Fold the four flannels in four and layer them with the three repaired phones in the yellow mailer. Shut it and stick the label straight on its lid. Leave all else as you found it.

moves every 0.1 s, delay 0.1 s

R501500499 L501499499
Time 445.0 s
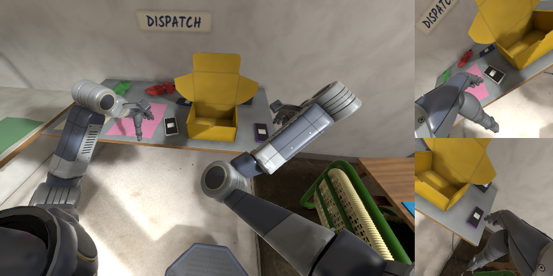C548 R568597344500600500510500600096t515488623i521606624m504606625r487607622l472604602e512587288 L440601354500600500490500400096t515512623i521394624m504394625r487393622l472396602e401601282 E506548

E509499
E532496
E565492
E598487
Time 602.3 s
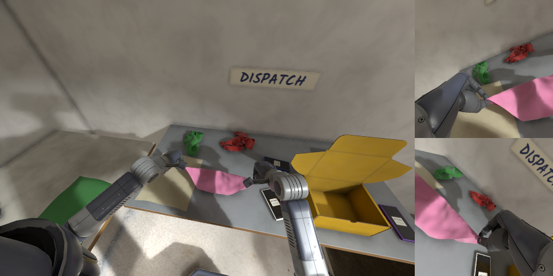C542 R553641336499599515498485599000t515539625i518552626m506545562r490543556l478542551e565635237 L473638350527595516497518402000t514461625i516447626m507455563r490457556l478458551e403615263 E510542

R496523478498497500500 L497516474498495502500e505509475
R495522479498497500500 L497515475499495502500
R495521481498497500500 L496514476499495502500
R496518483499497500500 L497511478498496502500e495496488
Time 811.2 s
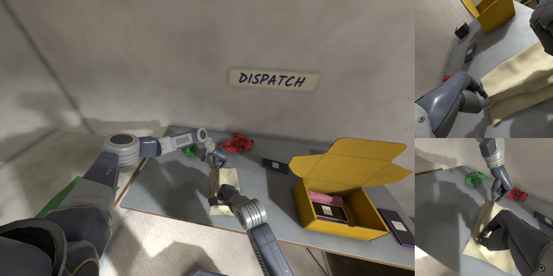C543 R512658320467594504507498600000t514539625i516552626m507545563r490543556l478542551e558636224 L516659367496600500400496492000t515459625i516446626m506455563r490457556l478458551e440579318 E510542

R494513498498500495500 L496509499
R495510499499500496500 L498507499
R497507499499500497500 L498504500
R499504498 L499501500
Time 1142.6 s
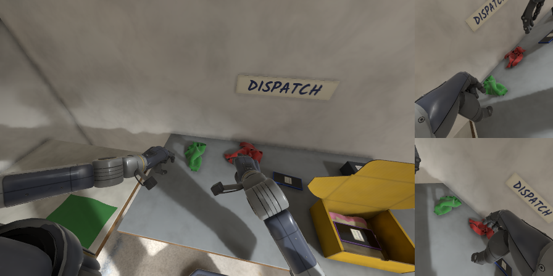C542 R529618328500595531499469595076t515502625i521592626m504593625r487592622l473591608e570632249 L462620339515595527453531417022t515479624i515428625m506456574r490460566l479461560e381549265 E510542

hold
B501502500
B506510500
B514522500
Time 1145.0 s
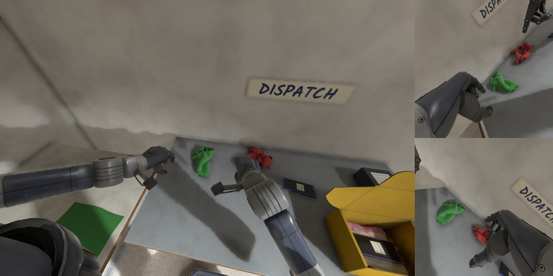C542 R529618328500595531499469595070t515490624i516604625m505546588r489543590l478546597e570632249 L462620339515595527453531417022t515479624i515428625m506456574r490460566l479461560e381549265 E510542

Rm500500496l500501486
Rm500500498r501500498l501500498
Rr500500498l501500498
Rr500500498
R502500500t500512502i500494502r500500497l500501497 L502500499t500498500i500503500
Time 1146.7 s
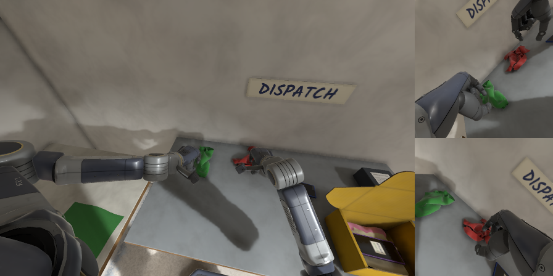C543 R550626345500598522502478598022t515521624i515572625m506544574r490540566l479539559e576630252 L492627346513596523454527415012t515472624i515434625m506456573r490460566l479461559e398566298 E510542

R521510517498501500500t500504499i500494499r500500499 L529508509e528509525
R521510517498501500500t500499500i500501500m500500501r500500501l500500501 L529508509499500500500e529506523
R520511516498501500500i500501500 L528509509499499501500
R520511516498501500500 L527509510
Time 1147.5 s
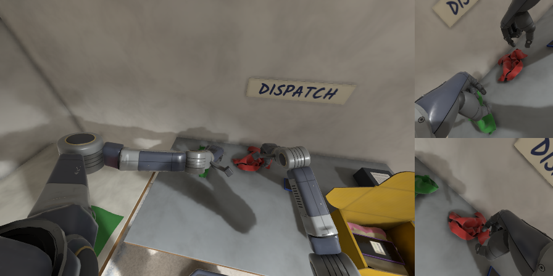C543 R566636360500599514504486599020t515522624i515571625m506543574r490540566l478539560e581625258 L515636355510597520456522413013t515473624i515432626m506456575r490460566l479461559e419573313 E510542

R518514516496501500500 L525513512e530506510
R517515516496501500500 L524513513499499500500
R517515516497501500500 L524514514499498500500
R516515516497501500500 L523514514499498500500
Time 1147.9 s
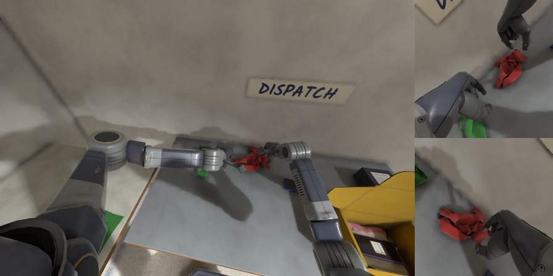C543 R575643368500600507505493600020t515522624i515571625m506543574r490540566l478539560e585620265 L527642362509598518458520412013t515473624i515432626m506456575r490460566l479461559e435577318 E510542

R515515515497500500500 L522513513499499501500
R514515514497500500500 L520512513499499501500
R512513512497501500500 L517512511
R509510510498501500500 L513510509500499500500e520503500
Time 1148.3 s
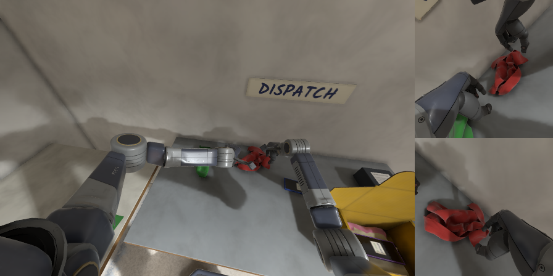C543 R581650374500600502506498600020t515522624i515571625m506543574r490540566l478539560e585617270 L535648367507598516459517410013t515473624i515432626m506456575r490460566l479461559e445579319 E510542

R507507507 L509506507
R504505504499500500500 L506504504500499500500
L502502501
hold
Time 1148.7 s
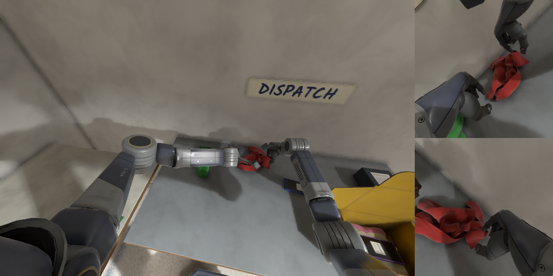C543 R584653377499600500506500600020t515522624i515571625m506543574r490540566l478539560e586614273 L539651370506599516460517410013t515473624i515432626m506456575r490460566l479461559e451581319 E510542

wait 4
R499499499
hold
L498499499
hold
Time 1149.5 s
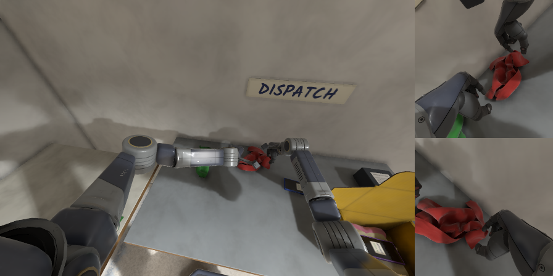C543 R584653377499600500506500600020t515522624i515571625m506543574r490540566l478539560e586614273 L539651370507599516460517410013t515473624i515432626m506456575r490460566l479461559e451581319 E510542

R499499499
Rt500501500i500498500 Lt500499501i500503500
R499499498501501499500t500510500i500490500 L502500500t500499500i500504499m500500499
R500499497502502499500t500511500i500489500 L504501501499499500500t500494499i501508498m500500497r500500498l500500498
R500501496503503500500t500510500i501488500 L506502501497499501500t500499500i500501500m500500499r500499500l500499500
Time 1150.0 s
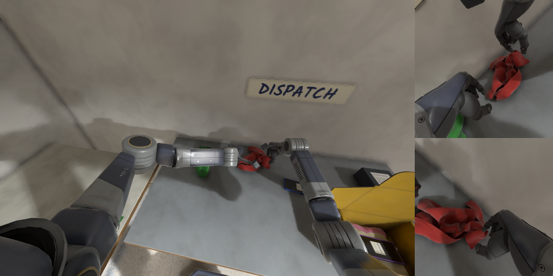C543 R583653377500600500507500600017t515524624i515569625m506543574r490540566l478539560e585614273 L539651371506599516460517410012t515473624i515434626m506457575r490460566l479461559e452581319 E510542

R501502495504503500500i500495500 L508502502497499502500t500496499i500504499r500500499
R501503495504504499500i500496500e501506492 L508503503497499502500t501494499i501506499m500500498r500500497l500499498
R501504495504504499500t500502500 L507505502496499501500t500501500i500499500m500500501r500500501l500500501
R500506496504504499500t499503500i500499500 L506505502496499501500t500498500i500501500m500500501r500500501l500501500
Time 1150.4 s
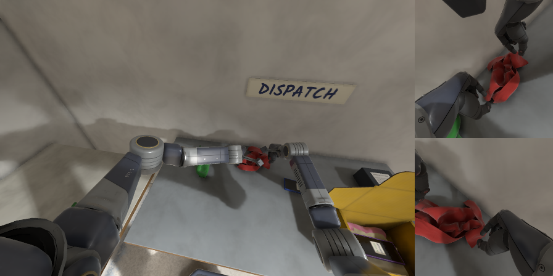C543 R584654375501600506512494599002t515534624i516558626m506543574r490540566l478539560e585617269 L542653372504599511461512408005t515468623i516440624m506457573r490460565l479460559e458581319 E510542

R499507497504504499500t500502500i501496499r500500499l501500499 L505506501497499501500t499504501i499495501l500500501
R499508497504504500500t500500501i500500499l501500500 L502507500497499501500r500500501l500500501
R500508497504504500500t500501499i500497499 L501507500497499501500
R500509498503504499500t500501500i500502501 L500508500498500501500
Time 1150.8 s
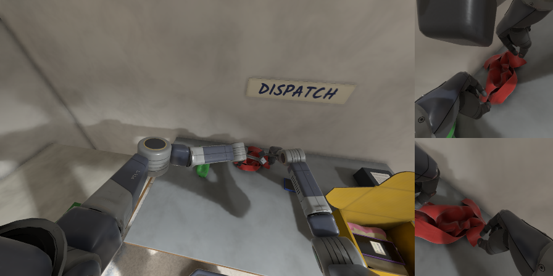C543 R584657375502599511518488598000t515536624i516555625m506543574r490540566l479539559e584621265 L544656372502600505463506407007t515469624i515438625m507457574r490460566l478460559e463582318 E510542

R499511498503504499500i500502501 L500509499498500501500
R498513499502504499500 L499510500498500501500
R499514500502504499500 L499511500498500501500
R499513500 L500510499e509501498
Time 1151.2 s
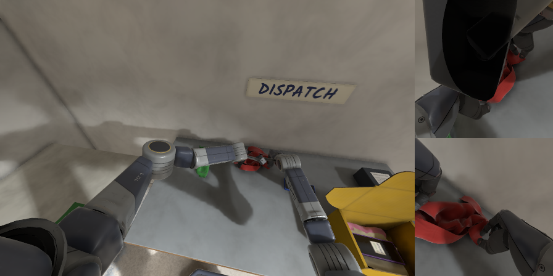C543 R584663374504599515524484596000t515537624i516557626m506544574r490540566l479539560e581623263 L545660373500600502463502407008t515470624i515437625m507457574r490460566l478461560e466584317 E510542

R499510499501502500500 L499507499e506501499
R499504499 L499502499500500500500
R499502498 L499500499
hold
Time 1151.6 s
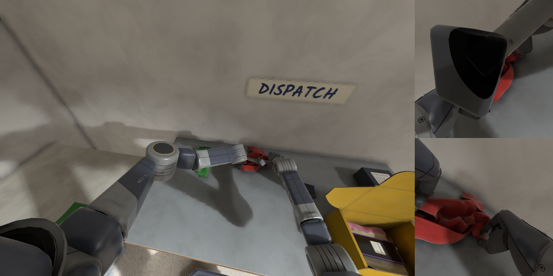C543 R584666375504598517527482595000t515537624i516557626m506544574r490540566l479539560e580624262 L545664373500600500463500407008t515470624i515437625m507457574r490460566l478461560e467585316 E510542

hold
Lt500498500i500501500
Rt500499501 Lt500495500i500503500
hold
Rt500498501 Lt500496500i500503500
Lt500496500i500503500
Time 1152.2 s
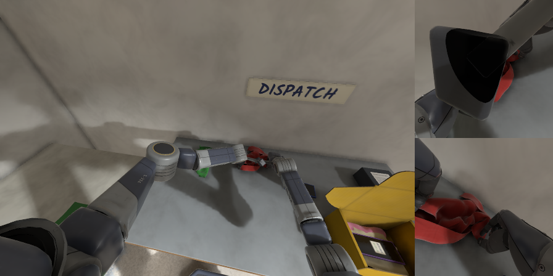C543 R584666375504598517527482595000t515538624i516557626m506544574r490540566l479539560e580624262 L545664373500600500463500407003t515466624i516439625m507457574r490460566l478461560e468585316 E510542

Li500503500
Lt500496500i500503500
Lt500496500i500504500
hold
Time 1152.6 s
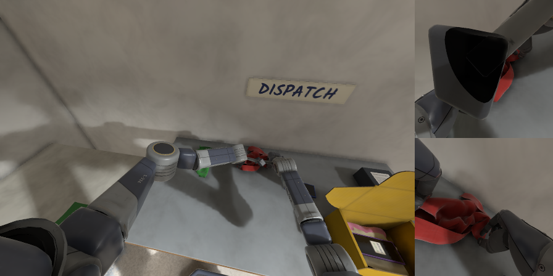C543 R584666375504598517527482595000t515538625i516557626m506544574r490540566l479539560e580624262 L545664373500600500463500407000t515463624i516442625m507457574r490460566l478461560e468585316 E510542

Rt500497500 Lt500496500i501504500
Lt500496500i501504500
Lt500495500i501505500
Lt500494500i501506499
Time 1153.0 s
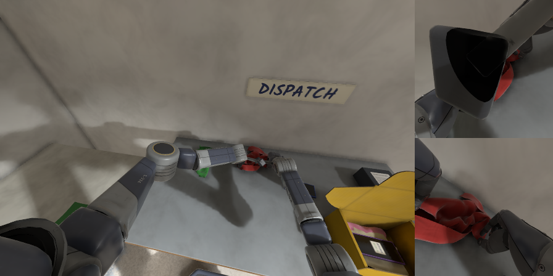C543 R584666375504598517527482595000t515537624i516557626m506544574r490540566l479539560e580624262 L545664373500600500463500407000t515460625i516445626m506457574r490460566l478461560e468585316 E510542

Lt500493499i501507498
Lt500494498i500506498
Lt500491497i501510497m500500499r500500499l501500499
Lt501487495i502515495m500500497r500500497l501500497
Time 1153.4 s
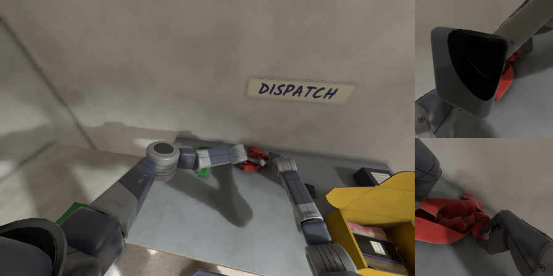C543 R584666375505598517527482595000t515537624i516557626m506544574r490540566l479539560e580624262 L545664373500600500463500407000t515459626i516445626m506457574r490460566l478461560e468585316 E510542

hold
Rt501497501 Lm500500497r500500497
Lm500500497r500500497l500500497
Lm500500497
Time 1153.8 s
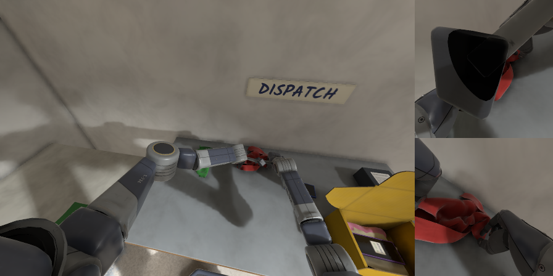C543 R585666375505598517527482595000t515537624i516557626m506544574r490540566l479539560e580624262 L545664373500600500463500407000t515460626i516446626m507456570r490460562l479461557e468585316 E510542

Lm500500497r500500497
Lm500500497r500500497l501499498
Rt500497502 Lm500500497l501499498
Lm500500497r500499497l500499498
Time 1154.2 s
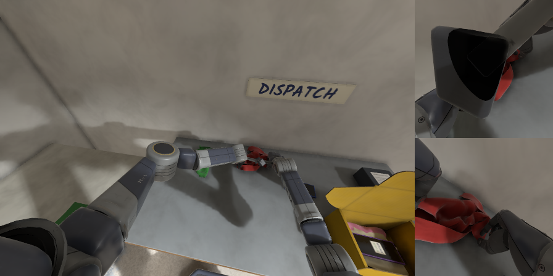C543 R585666375505598517527482595000t515537624i516557626m506544574r490540566l479539560e580624262 L545664373500600500463500407000t515460626i516446626m507456567r490460559l479460554e468585316 E510542

Lm500500497l500500498
R500503499497500501500t500497501 L498499498500501500500m500499498l500499498
R500503500494500501500 L496499497501502499500r499499499l500499499
R500503500491500502500 L494498497503503499500m500499499
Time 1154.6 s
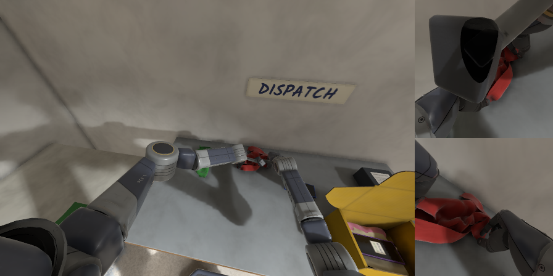C542 R585666375504599515527485595000t515537625i516557626m506544574r490540566l479539560e580624263 L544664373500600501462501408000t515460626i516446626m507456563r490459557l479459551e467585316 E510542

R500503499488500503500t500497500 L492498495504503499500r499499499
R500502499488500503500 L491497493503504498500r500499499
R499501498490500503500 L490497491503504498500r500498499
R499500495494501502500t499496500 L490497490503503499500
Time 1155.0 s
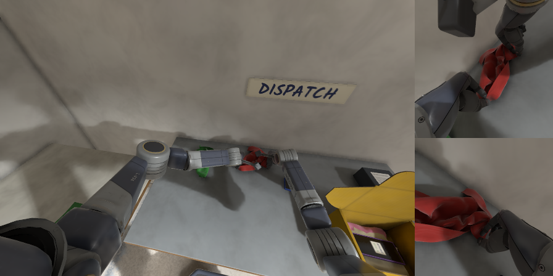C543 R585667375500600499527501596000t516536625i516557626m506544574r490540566l479539560e582618270 L541663371502600506457506410000t515460626i516446626m507455563r490458556l478458551e460585317 E510542

R499501492497502501500t499500500 L490497490502503499500
R499501489t500502499 L490498490501503499500
R499501487500501500500i499500500 L490499490501502499500
R499501485500502500500 L490499489501502499500e486499500
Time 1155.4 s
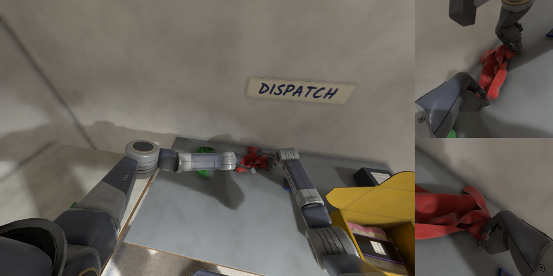C543 R585667371498600496529504595000t515536624i516557625m506544574r490540566l479539560e582619269 L537662366505600509453510412000t515460626i516446626m507455563r490457556l478458551e451585317 E510542

R499501483499502500500 L490498489501503499500e486499500
R499501480499501500500 L491497488e486500499
R499501478499502500500 L491498487501502500500e488500499
R499501476 L491499488501502500500
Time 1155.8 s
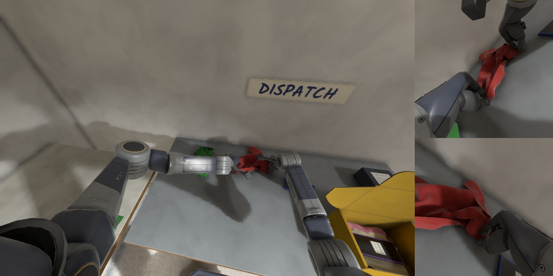C543 R584667365498600496532505595000t515537624i516557626m506544574r490540566l479539560e582622265 L534661362506599510451512414000t515460626i516446626m507455563r490457556l478458551e446585317 E510542

R499501476500501500500 L491499488501502499500
R499501480500501500500 L493500489501502499500
R499501485 L495499492
R499501490i500499500 L497499496500501500500
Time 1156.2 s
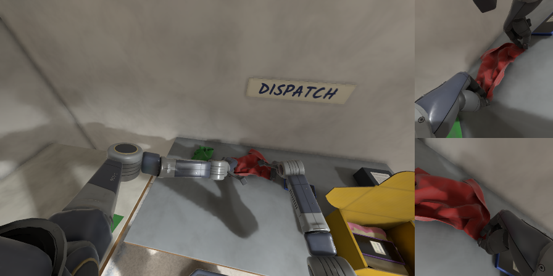C543 R584667356498600496534504594000t515537624i516557626m506544574r490540566l479539560e580627257 L531661358507599511448514415000t515460626i516446626m507455563r490457556l478458551e440586316 E510542

hold
hold
hold
R498501494 L497500496
R497501489 L493500493501500500500
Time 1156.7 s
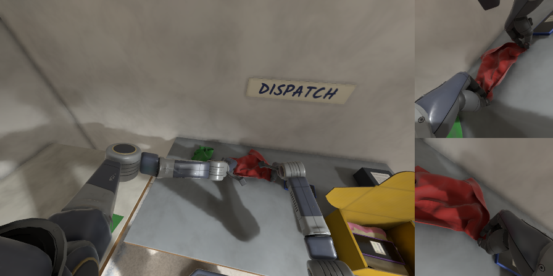C543 R584667355498600496534504594000t515537624i516556626m506543574r490540566l479539560e579628255 L530661357507599511448513416000t515460626i516446626m507455563r490457556l478458551e439586316 E510542

R496501483499499500500e499505488 L489500489
R494501479499498500500 L486500486
R493501475499497500500i500501500 L484501484e484501495
R492501473500497500500 L482501483e483501494
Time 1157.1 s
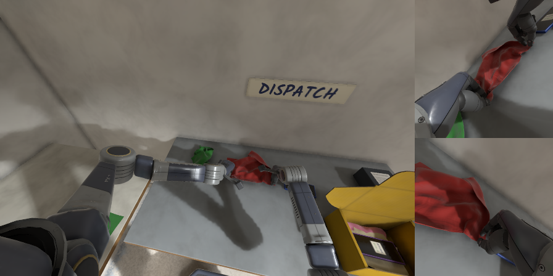C543 R583666349499600496532505594000t515537624i516556626m506543574r490540566l479539560e578630249 L526661353507599512448514416000t515460626i516446626m507455563r490457556l478458551e434588314 E510542

R492501473500497500500 L483501481e482503493
R491501473499497500500 L484502480e483505492
R491501473499497501500 L484501479e484504492
R491501473499497501500 L485501479e484504491
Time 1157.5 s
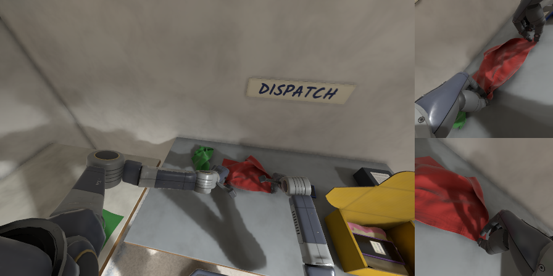C543 R580667338499600496528504596000t515537624i516557626m506544574r490540566l479539560e571634239 L519662345507599512448514416000t515460626i516446626m507455563r490457556l478458551e426589311 E510542

R491501473499497500500 L486501479e484505490
R490501473 L486501478501500500500e484506489
R490501473500498500500 L486501477e484506489
R490501473500497500500 L486501477e485505489
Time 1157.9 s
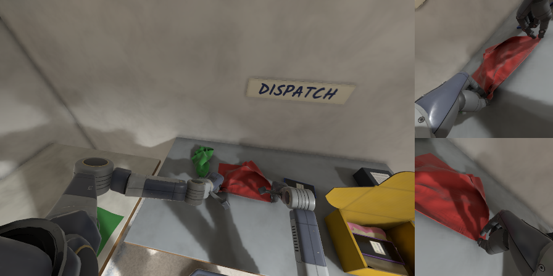C542 R576667327499600495525505597000t515537624i516557626m506544574r490540566l479539560e562636230 L512662336508599513448515416000t515460626i516446626m507455563r490457556l478458551e419592306 E510542

R490501473499497500500 L487501476500500499500e486505488
R490501473499498500500i500499500 L487500475e486504488
R490501473499498500500 L488500475501500500500e487505488
R490501474499497500500 L489500476e489505488
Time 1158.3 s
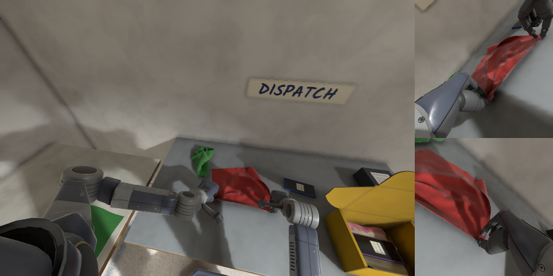C542 R571667315499600496521505598000t515537624i516557626m506544574r490540566l479539560e546635218 L506663325509599514448516416000t515460626i516446626m507455563r490457556l478458551e411595300 E510542

R490501476 L490500477e490504489
R491501479500498500500 L491500479500500500500e491504490
R492501483 L494500483e493503493
R495501488i500501500 L496500488e496502495
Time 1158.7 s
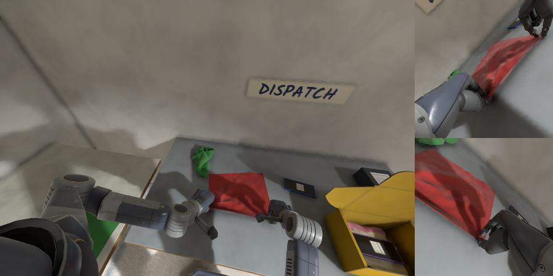C542 R567667306499600496518504598000t515537624i516556625m506544574r490540566l479539560e536631212 L502663315509599515448517416000t515460626i516446626m507455563r490457556l478458551e407597295 E510542

R498501493499499500500i499501500 L498500494500500500500e498500498
L500500497
hold
hold
